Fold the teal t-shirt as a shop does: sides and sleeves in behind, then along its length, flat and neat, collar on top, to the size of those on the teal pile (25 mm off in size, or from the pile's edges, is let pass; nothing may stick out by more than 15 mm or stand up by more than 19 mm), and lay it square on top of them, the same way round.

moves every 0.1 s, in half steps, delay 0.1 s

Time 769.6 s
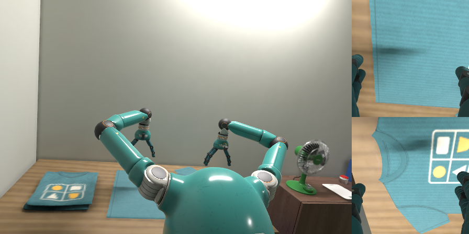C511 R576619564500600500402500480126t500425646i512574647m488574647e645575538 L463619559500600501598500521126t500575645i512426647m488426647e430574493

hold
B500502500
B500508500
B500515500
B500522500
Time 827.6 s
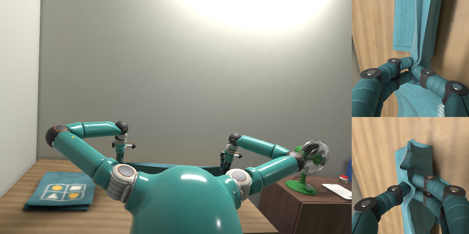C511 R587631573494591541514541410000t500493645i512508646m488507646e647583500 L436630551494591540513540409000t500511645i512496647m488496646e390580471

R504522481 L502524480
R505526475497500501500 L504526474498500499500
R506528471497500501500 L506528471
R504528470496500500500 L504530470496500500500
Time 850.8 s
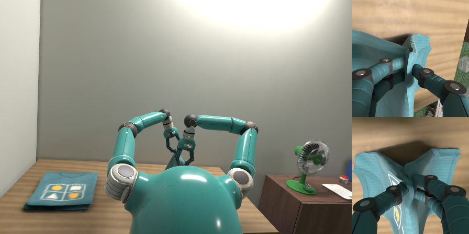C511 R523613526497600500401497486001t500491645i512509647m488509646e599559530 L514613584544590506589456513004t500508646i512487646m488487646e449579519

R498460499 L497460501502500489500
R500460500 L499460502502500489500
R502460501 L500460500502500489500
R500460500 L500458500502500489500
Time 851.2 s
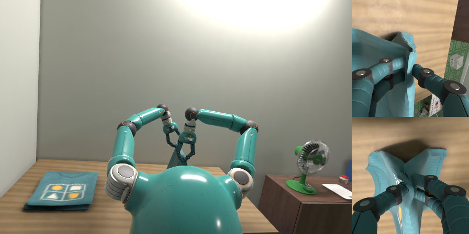C511 R523604526497600500401497486001t500491645i512509647m488509646e599557529 L514604584551586507585449512004t500508646i512487645m488487646e448577518

R498460499 L498460499502500489500
R500460500502500501500 L498460499502500489500
R499458502 L500460500502500489500
R499458502499500502500e495484488 L500460500502500489500
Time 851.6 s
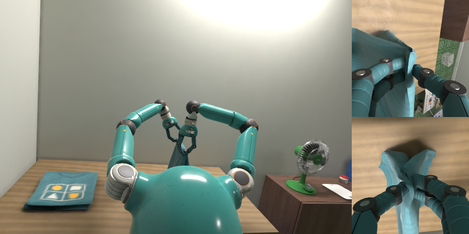C511 R523594526496600500401497486001t500491645i512509647m488509646e598554527 L514594584558581508580441511004t500509646i512487645m488487646e448574517

R500460500 L500460500502500489500
R500462500 L497462501502500489500
R500464500 L500464500502500489500
R500464500 L500464500501500491500
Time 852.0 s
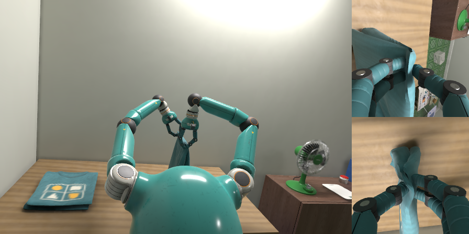C511 R523587526496600500401496486001t500491645i512509647m488509646e597552526 L514587584564577509576436511004t500509646i512487645m488488646e448573517

R500464500 L500464500501500491500
R500466500 L500466500501500491500
R500468500 L500468500502500492500
R500470500 L500472500502500492500
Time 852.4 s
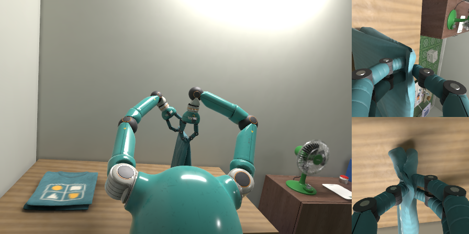C511 R523579526496600499401496486001t500491645i512509647m488509646e595549524 L514579584569572510571431510004t500509646i512487645m488488646e450571516

R500472500e497488489 L499474502500498493500
R500476500 L500476500500500493500
R500478500501500503500 L500476500501500494500
R499482502 L498480499503500495500
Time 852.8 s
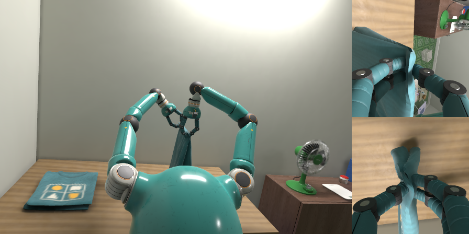C511 R523573526496600500401496486001t500491645i512509647m488509646e593547522 L514573584573568510567427510004t500509646i512487645m488488645e451569516

R500488500500500500500 L500488500
hold
L500500500498500499500
hold
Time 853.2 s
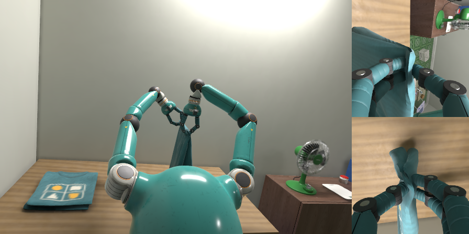C511 R523570526495600500401495486001t500491645i512509647m488509646e592546522 L514570584574566511566425509004t500509646i512487645m488488645e452568515

hold
hold
hold
hold
hold
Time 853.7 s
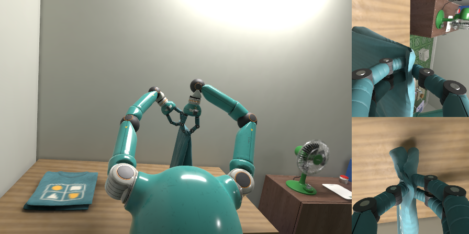C511 R523570526495600500401495486001t500491645i512509647m488509646e592546522 L514570584574566510566425510004t500509646i512487645m488488645e452568515

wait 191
B500503504
B499508513
B498515525
B496522535
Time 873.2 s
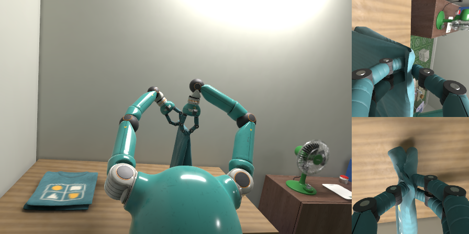C511 R521570526495600500401495484001t500491645i512509647m488509646e590546523 L511570583574566512566425511004t500509646i512487645m488488645e449568514

B495528543
B495531548
B495532551
B495532551
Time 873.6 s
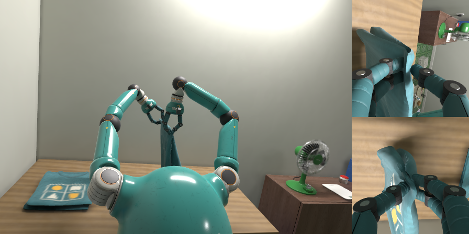C511 R498570520495600499404495472001t500491645i512509647m488509646e567546526 L481570576572566521563425519004t500509646i512487645m488488645e429568499

B495531549
B495528544
B496524537
B497518528
